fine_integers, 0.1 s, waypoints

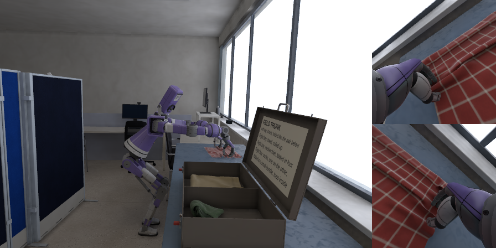R 694 -198 22, -28 -3 -96, 95 11 -29, 36, tips 15 22 124, 21 72 125, 4 75 125, -12 71 122. L 657 137 18, -9 -1 -100, -99 -11 9, 30, tips 15 -26 124, 21 -70 125, 4 -72 125, -12 -68 122. Base. Camera 307 -2294 543, 1 99 -12, 100 -1 3
69356,-19841,2161,-19478,-21878,3142,3586,1526,2249,12372,2096,7199,12501,380,7470,12472,-1232,7058,12191,65722,13733,1809,22910,-20424,-882,3018,1505,-2577,12393,2105,-7025,12512,404,-7165,12508,-1241,-6784,12180,0,0,0

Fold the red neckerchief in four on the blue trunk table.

69314,-19918,1823,-20022,-22484,2123,2821,1532,2657,12375,2093,6841,12499,381,7104,12474,-1232,6884,12191,65815,13727,1742,23122,-20621,-510,2792,1506,-2678,12451,2105,-6890,12507,403,-7005,12511,-1243,-6738,12180,1,-30,-1
